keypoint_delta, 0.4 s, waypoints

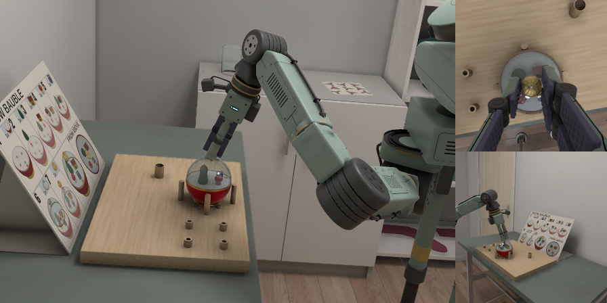R 14 512 1215, -34 94 6, 17 0 99, 23. Camera 671, 3 39 92, 100 -9 0

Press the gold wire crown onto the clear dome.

R500509500502501511498501490
